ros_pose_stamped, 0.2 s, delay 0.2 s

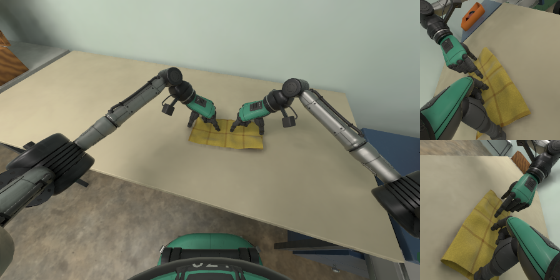R 521 -135 795, 5 -4 -100, 16 99 -3, 68, tips 15 -12 123, 15 99 125, 6 43 74, -10 40 66, -22 39 60. L 540 22 795, 5 3 -100, 14 99 4, 70, tips 15 12 123, 15 -102 125, 6 -44 74, -10 -41 65, -21 -40 59. Base. Head 0 45. Camera 147 0 1254, 59 0 -81, 0 -100 0
right_pose: {position: {x: 0.5209, y: -0.1351, z: 0.7947}, orientation: {x: 0.080, y: 0.996, z: -0.016, w: 0.026}}
right_gripper: {position: 0.0683}
right_thumb: {thumb_x: 0.0146, thumb_y: -0.0121, thumb_z: 0.1226}
right_index: {index_x: 0.0152, index_y: 0.0990, index_z: 0.1253}
right_middle: {middle_x: 0.0064, middle_y: 0.0434, middle_z: 0.0743}
right_ring: {ring_x: -0.0100, ring_y: 0.0404, ring_z: 0.0657}
right_little: {little_x: -0.0216, little_y: 0.0388, little_z: 0.0598}
left_pose: {position: {x: 0.5397, y: 0.0225, z: 0.7948}, orientation: {x: 0.069, y: 0.997, z: 0.016, w: 0.026}}
left_gripper: {position: 0.0698}
left_thumb: {thumb_x: 0.0146, thumb_y: 0.0118, thumb_z: 0.1231}
left_index: {index_x: 0.0149, index_y: -0.1025, index_z: 0.1247}
left_middle: {middle_x: 0.0064, middle_y: -0.0436, middle_z: 0.0741}
left_ring: {ring_x: -0.0097, ring_y: -0.0407, ring_z: 0.0655}
left_little: {little_x: -0.0210, little_y: -0.0396, little_z: 0.0594}
base: {forward: 0.0000, left: 0.0000, turn_left: 0.000}
head: {pan: 0.001, tilt: 0.786}

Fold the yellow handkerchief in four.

right_pose: {position: {x: 0.5217, y: -0.1249, z: 0.7902}, orientation: {x: 0.079, y: 0.996, z: -0.025, w: 0.018}}
right_gripper: {position: 0.0659}
right_thumb: {thumb_x: 0.0147, thumb_y: -0.0122, thumb_z: 0.1225}
right_index: {index_x: 0.0162, index_y: 0.0936, index_z: 0.1267}
right_middle: {middle_x: 0.0064, middle_y: 0.0433, middle_z: 0.0742}
right_ring: {ring_x: -0.0101, ring_y: 0.0404, ring_z: 0.0656}
right_little: {little_x: -0.0214, little_y: 0.0388, little_z: 0.0599}
left_pose: {position: {x: 0.5389, y: 0.0131, z: 0.7911}, orientation: {x: 0.072, y: 0.997, z: 0.023, w: 0.022}}
left_gripper: {position: 0.0717}
left_thumb: {thumb_x: 0.0146, thumb_y: 0.0120, thumb_z: 0.1236}
left_index: {index_x: 0.0159, index_y: -0.1087, index_z: 0.1225}
left_middle: {middle_x: 0.0064, middle_y: -0.0436, middle_z: 0.0739}
left_ring: {ring_x: -0.0097, ring_y: -0.0407, ring_z: 0.0650}
left_little: {little_x: -0.0207, little_y: -0.0395, little_z: 0.0594}
base: {forward: 0.0001, left: -0.0001, turn_left: 0.000}
